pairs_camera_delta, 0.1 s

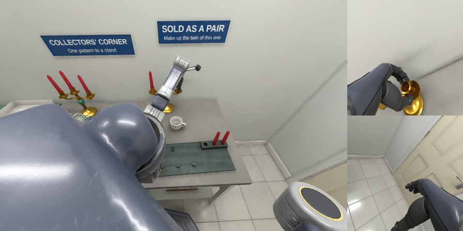R 494 435 236, 0 69 72, 82 -41 40, 96, tips 15 -12 123, 21 106 124, 4 106 125, -13 107 122, -28 104 102. L 32 -190 845, 0 69 72, 19 71 -68, 31, tips 14 -23 124, 24 -70 125, 6 -70 125, -10 -43 56, -22 -41 51. Base. Head 55 46. Camera 664, 0 -69 -72

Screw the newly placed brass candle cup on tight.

R: position x=+0 y=+0 z=+0 rotation rx=+0.1 ry=+0.0 rz=+0.0 | L: position x=+0 y=-1 z=+0 rotation rx=-0.1 ry=-17.7 rz=-17.7 grip=+1 thumb thumb_x=+1 thumb_y=+0 thumb_z=+0 middle middle_x=+0 middle_y=-1 middle_z=+0 ring ring_x=+0 ring_y=+4 ring_z=+5 little little_x=+1 little_y=+2 little_z=+6 | base forward=+0 left=+0 turn_left=+0.0
